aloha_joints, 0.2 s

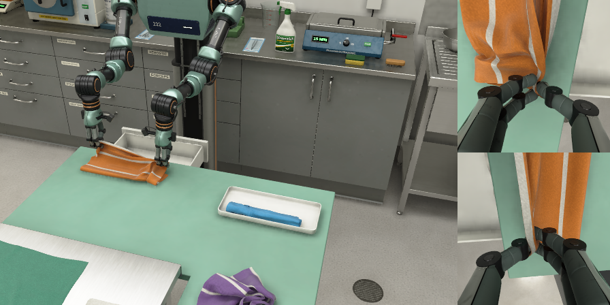R joints 42 -12 60 -6 -98 7, 632 -116 918, 6 6 -100, 100 0 6, 0, tips 0 -4 144, 12 1 146, -12 3 148. L joints 43 -9 53 -4 -94 5, 635 147 888, 3 -5 -100, -100 0 -3, 0, tips 0 12 145, 12 -4 146, -12 -1 147. Torso joints 780. Base. Camera 1964 764 1884, -81 -23 -55, -28 96 1
[0.752, -0.149, 0.927, -0.062, -1.644, 0.089, 0.00, 0.000, 0.012, 0.145, 0.012, -0.004, 0.146, -0.012, -0.001, 0.147, 0.731, -0.215, 1.040, -0.110, -1.709, 0.120, 0.00, 0.000, -0.004, 0.144, 0.012, 0.001, 0.146, -0.012, 0.003, 0.148, 0.780, 0.000, 0.000, 0.000]

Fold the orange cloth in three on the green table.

[0.736, -0.149, 0.934, -0.062, -1.663, 0.089, 0.00, 0.000, -0.014, 0.131, 0.012, 0.015, 0.136, -0.012, 0.019, 0.135, 0.710, -0.219, 1.038, -0.119, -1.724, 0.122, 0.00, 0.000, 0.021, 0.129, 0.012, -0.017, 0.135, -0.012, -0.019, 0.135, 0.780, 0.000, 0.000, 0.000]
